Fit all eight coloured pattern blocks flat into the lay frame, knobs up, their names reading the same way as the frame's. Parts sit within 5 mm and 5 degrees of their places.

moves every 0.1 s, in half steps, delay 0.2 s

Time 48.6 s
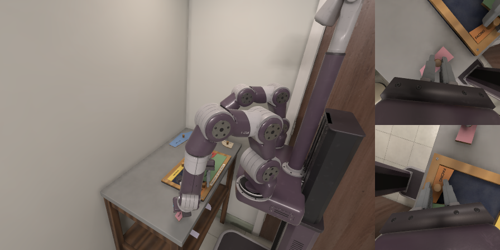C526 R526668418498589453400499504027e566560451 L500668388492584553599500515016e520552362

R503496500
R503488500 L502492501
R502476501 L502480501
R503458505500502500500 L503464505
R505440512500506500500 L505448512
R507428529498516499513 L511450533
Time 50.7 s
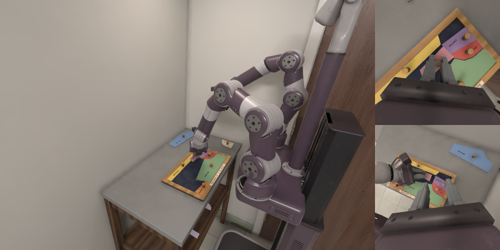C526 R538605498446584503508502600040e615521457 L519656479495585553600500509016e541548418

R505496528503518500500 L517510585
L510520556
L505522531
L502518510
L500514500
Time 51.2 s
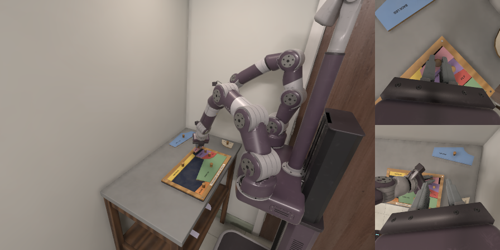C526 R539603506447584512523501597040e615521458 L523660500496585553600500508016e542555432

L500510497
R501498498
hold
hold
hold
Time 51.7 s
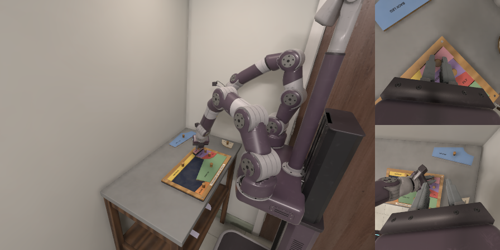C526 R539603506447584512523501597040e615521458 L523663500496584554600500508016e542557432

hold
hold
R500498494 L498500496
hold
L501498496
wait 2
L500500500502502501500
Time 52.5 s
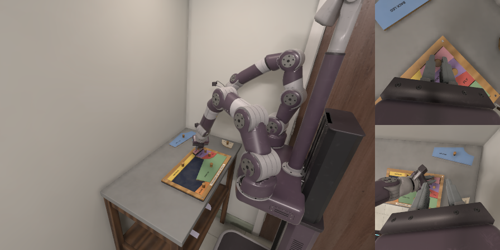C526 R539603506447584512523501597040e615521458 L523663499496584554600500509016e542558432

L500504500
L500506500
L501506498
L501506498
L501508498
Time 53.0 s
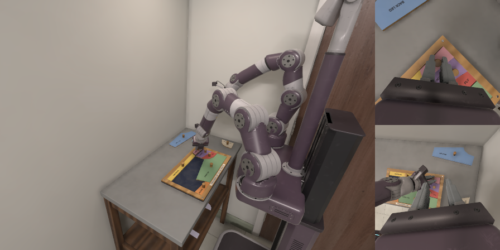C526 R539603506447584512523501597040e615521458 L523665500496584554600500508016e542559432

L500508497
L500504497
hold
hold
L501498498500500500511
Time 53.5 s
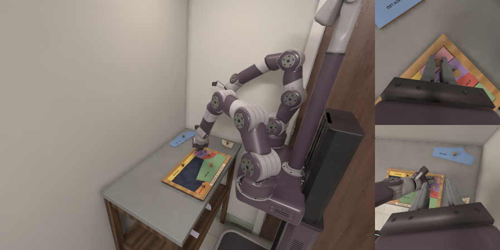C526 R539603506447584512523501597040e615521458 L523666500496584554600500508016e542561432

hold
hold
L503496497
L503494497
L500484497
R500498497500502500500 L500470497
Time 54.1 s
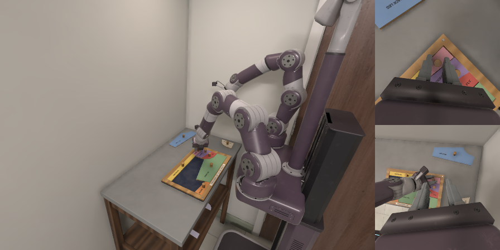C526 R539603506447584512523501597040e615521458 L523666500496584554600500508027e542561432

R496506502500506503500 L496452492502498501500
R488516508502514504500 L489438483500496500500
R473534519504528508500e469500524 L473432461500490500500
R463548532504538511500 L458434441500484500500
R460548535505542510500 L450452429500482500500
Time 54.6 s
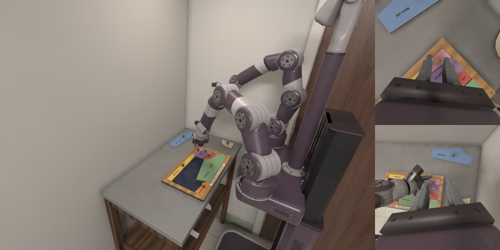C526 R536606508446582517531501595040e611521460 L521655497494584554599501510027e542549427

R462542533505542507500 L445468425500482500500
R458540535505544507500 L444478421498480499500
R451550542505550507500 L434488408498476499500
R449560548503558503500 L426498396499472502500
R445560550503560500500 L421500389499470502500
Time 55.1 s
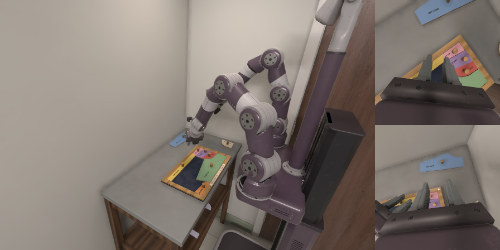C526 R526620518453578540566501575040e590523472 L507644478485584553596500527027e539540412

R447560550500560497500 L421500389497470500500
R447560550494560498500 L421500389498470499500
R447560550491560498500 L423500390500470500500
R447562550488560498500 L423500390499470502500
R449566548484558500500 L423500390499470502500
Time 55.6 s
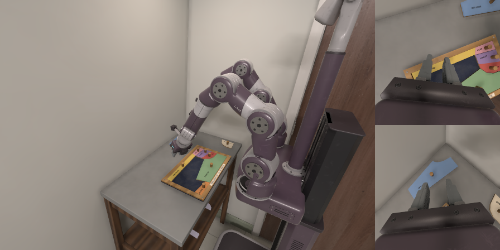C526 R512637532483581556596499529040e563541481 L485644449472583547585499552027e533539398

R456566539483548501500 L429500401497472500500
R466564531485538503500 L440500416497476500500
R480560520490524502500 L460498442499484502500
R491556511496512502500 L476498464499490502500
R497542503 L490498481
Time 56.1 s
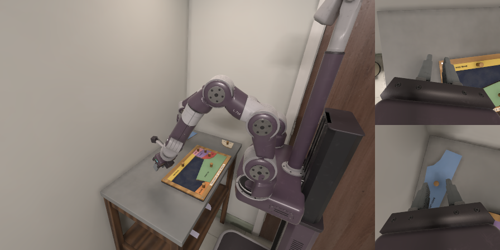C526 R500655542509589545599498485040e548569490 L467644423462584539571499571027e526539388

R499524502
R500510500
hold
hold
hold
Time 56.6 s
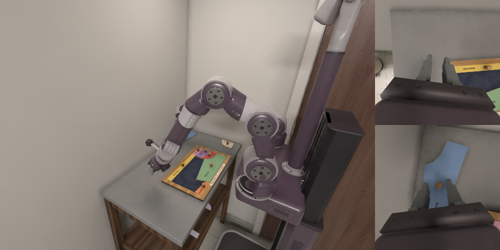C526 R499664542510589544598498481040e546574491 L464644420460584538569500573027e525539388

hold
L503498500
R503496503 L504498501
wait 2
R503500500
R504512501
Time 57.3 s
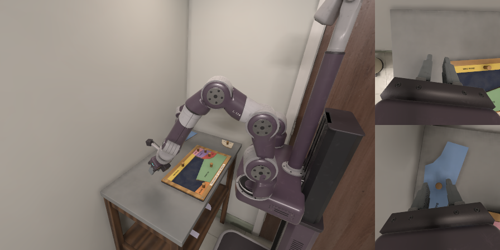C526 R499664543510589544598499482040e547574491 L465644420460584538569500573027e526539388

R506524502
R505528504
R504526501
R503516500
R501506498
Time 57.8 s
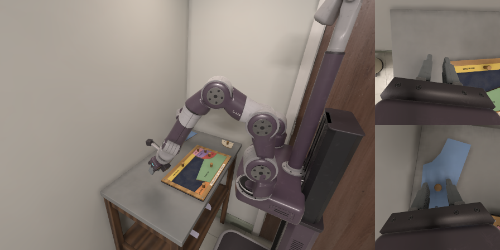C526 R500670543510589544598498481040e546578492 L464644420460584538569500573027e526539388

hold
hold
hold
R503498500499500502460
hold
R503498500500500500500
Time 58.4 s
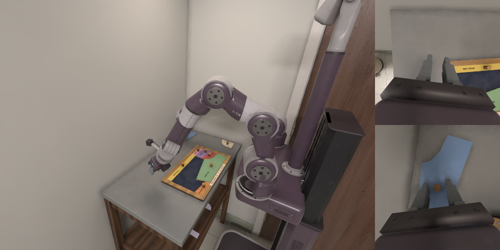C526 R500671543509589544598499481029e546579492 L464644420460584538569500573027e526539388

hold
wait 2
R503484500
R501470498
R501454496500496500500
R503446490500490500500
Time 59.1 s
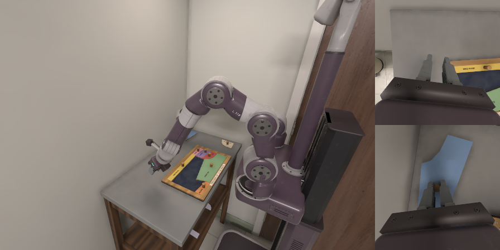C526 R500668543509589544598499482017e546576492 L464644420460584538569500573027e526539388

R505454475500478500500
R505470460500462500500
R505484447500448500500
R508494438498440499500
R508498431498434499500
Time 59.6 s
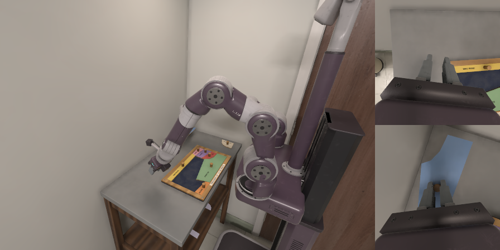C526 R500658536496589546600499510017e551561487 L465644420460584538569500573027e525539388

R508498428500432500500
R508498428500432500500
R510500430498434499500
R510502432498436499500
R510502435497440500500
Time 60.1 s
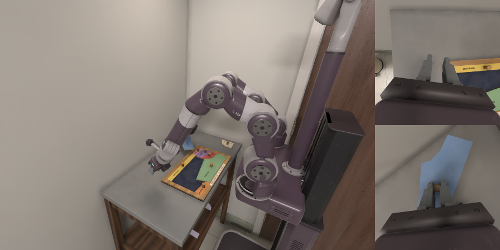C526 R502658518470589535575499566017e557549482 L465644420460584538569500573027e525539388

R510500438497442500500
R511500441498444499500
R512500442498444499500
R510500438498440499500
R509500434500434500500
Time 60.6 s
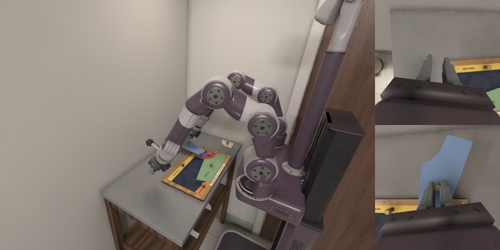C526 R503658501457589514529500596017e566549478 L465644420460584538569500573027e525539388

R507498430499430502500
R508498431499432502500
R508498431499432502500
R508498431499432502500
R508498431500432500500
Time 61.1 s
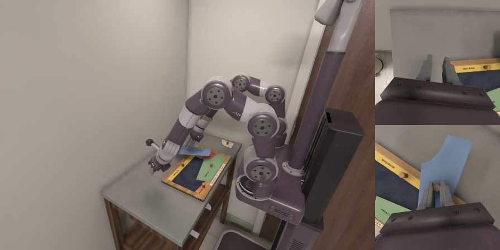C526 R505658482457589485467500594017e570551476 L465644420460584538569500573027e525539388

R508496431500432500500
R507496433499432502500
R507498433499432502500
R508498431497430500500
R509498434498432499500
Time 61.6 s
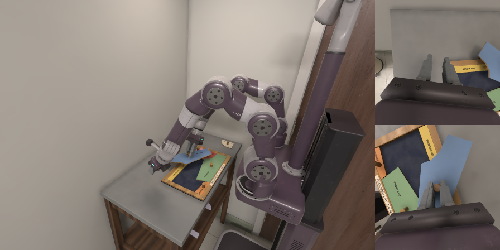C526 R507658463474589462417500556017e566553473 L464644420460584538569500573027e525539388

R505500441500440500500
R506508450499452502500
R506520465499468502500
R503526481499480502500
R501522493
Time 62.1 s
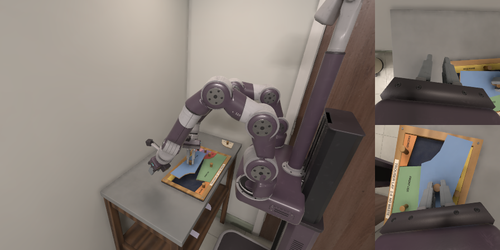C526 R509660448496589454400501509017e559558468 L464644420460584538569500573027e525539388

R501514498 L502498501
R503508500
R503504500
R503502500
hold
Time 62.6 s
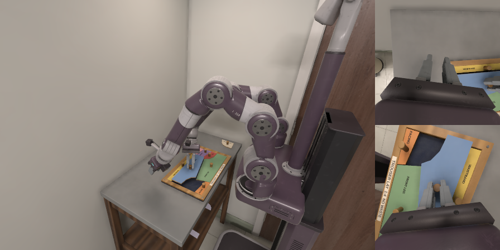C526 R509664447498588453400500505017e557561467 L464644420460584538569500573027e525539388

hold
R502500504
R500504506
R502508504
R503508503
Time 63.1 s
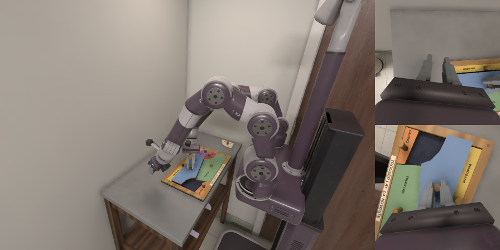C526 R509665448498588453400500505017e556562468 L464644420460584538569500573027e525539388

R503508500
R503508500
R503506500
R502504501500500500500
hold
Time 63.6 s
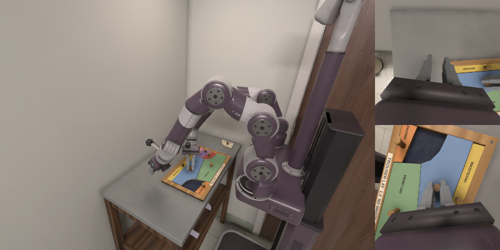C526 R509668448498588453400500505017e555564468 L464644420460584538569500573027e525539388

hold
hold
R503498500500500500510
hold
hold
hold
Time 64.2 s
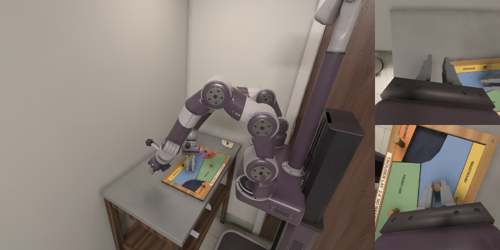C526 R509668448498588453400501505027e555564468 L464644420460584538569500573027e525539388

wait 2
R502490501
R502478501
R503464500500502500500
R506448502500506500500
R511446509503514500513
R517454517506528500500
